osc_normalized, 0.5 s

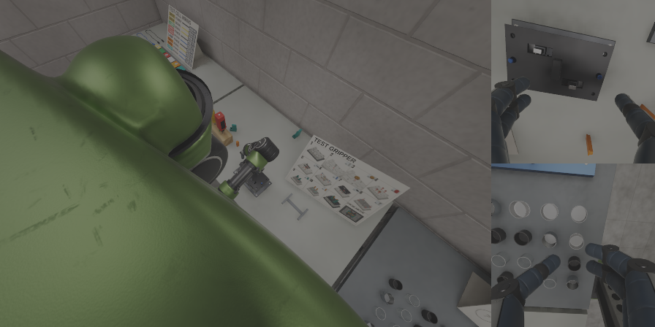R 249 -690 179, 0 0 -100, -99 -17 0, 30, tips 0 -24 146, 12 23 146, -12 23 146. L 336 301 122, 0 0 -100, -10 99 0, 102, tips 0 60 146, 12 -59 147, -12 -59 147. Base. Camera 72 44 889, 29 33 -90, 75 -66 0

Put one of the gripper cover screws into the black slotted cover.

[0.002, 0.000, 0.000, 0.000, 0.000, 0.000, 0.52, 0.000, 0.000, 0.000, 0.000, 0.000, 0.000, 0.000, 0.000, 0.000, -0.081, 0.585, -0.123, 0.115, 0.033, 0.509, 0.04, 0.000, -0.108, -0.055, 0.000, 0.123, -0.076, 0.000, 0.115, -0.062, 0.000, 0.000, 0.000]
